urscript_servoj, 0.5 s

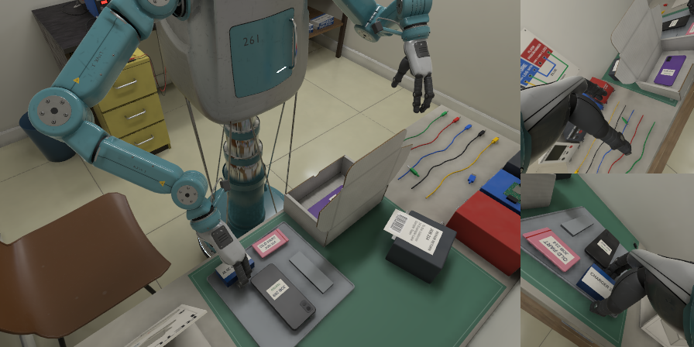R joints 30 62 -62 102 22 -41 58, 439 -333 25, 0 0 -100, 100 5 0, 60, tips 15 10 125, 21 84 125, 4 85 125. L joints 17 44 -7 133 48 -90 15, 406 258 232, 0 0 -100, -93 38 0, 96, tips 15 12 123, 21 -106 124, 4 -106 125. Torso joints 386. Base. Camera 783 -514 749, -55 41 -73, 61 80 0
servoj([0.5282, 1.0863, -1.0840, 1.7828, 0.3916, -0.7097, 1.0113]) # right
rq_move(96) # right
set_thumb([0.015, 0.010, 0.125]) # right
set_index([0.021, 0.084, 0.125]) # right
set_middle([0.004, 0.085, 0.125]) # right
servoj([0.2903, 0.7666, -0.1142, 2.3233, 0.8340, -1.5718, 0.2683]) # left
rq_move(0) # left
set_thumb([0.015, 0.012, 0.123]) # left
set_index([0.021, -0.106, 0.124]) # left
set_middle([0.004, -0.106, 0.125]) # left
set_torso([0.386])
set_base([0.000, 0.000, 0.0000])

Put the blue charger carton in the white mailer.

servoj([0.5271, 1.0857, -1.0831, 1.7832, 0.3886, -0.7109, 1.0127]) # right
rq_move(132) # right
set_thumb([0.015, 0.016, 0.125]) # right
set_index([0.021, 0.075, 0.125]) # right
set_middle([0.004, 0.076, 0.125]) # right
